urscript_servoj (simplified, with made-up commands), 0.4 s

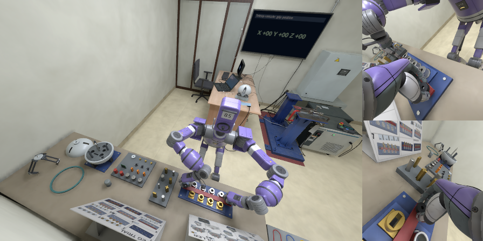R joints 148 27 -113 102 88 -106 150, 526 -156 52, 0 0 -100, 16 -99 0, 23, tips 14 28 124, 24 65 125, 6 65 125, -10 43 56. L joints 128 46 -87 83 126 -83 -75, 531 154 53, 1 0 -100, 36 93 0, 23, tips 17 -27 124, 24 -65 125, 6 -66 125, -11 -43 55. Torso joints 255. Base. Camera 961 -102 1000, -75 -21 -63, -31 95 6
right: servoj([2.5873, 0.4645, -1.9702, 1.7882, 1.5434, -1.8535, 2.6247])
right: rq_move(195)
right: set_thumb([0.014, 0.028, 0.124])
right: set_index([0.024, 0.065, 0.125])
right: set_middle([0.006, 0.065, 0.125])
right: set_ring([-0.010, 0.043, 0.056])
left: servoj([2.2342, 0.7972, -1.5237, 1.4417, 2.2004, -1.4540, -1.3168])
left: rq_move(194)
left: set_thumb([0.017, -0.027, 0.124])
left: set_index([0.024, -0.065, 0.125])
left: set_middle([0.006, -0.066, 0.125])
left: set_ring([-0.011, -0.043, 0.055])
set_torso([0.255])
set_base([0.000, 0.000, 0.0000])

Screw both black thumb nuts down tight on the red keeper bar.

right: servoj([2.6384, 0.6379, -1.9959, 2.0579, 1.2487, -1.6153, 2.1391])
right: rq_move(179)
right: set_thumb([0.014, 0.025, 0.124])
right: set_index([0.024, 0.069, 0.125])
right: set_middle([0.006, 0.069, 0.125])
right: set_ring([-0.010, 0.042, 0.056])
left: servoj([2.2752, 0.9872, -1.5810, 1.7670, 1.9573, -1.0546, -0.6029])
left: rq_move(178)
left: set_thumb([0.017, -0.024, 0.124])
left: set_index([0.023, -0.068, 0.125])
left: set_middle([0.006, -0.069, 0.125])
set_torso([0.256])
set_base([0.000, 0.000, -0.0001])
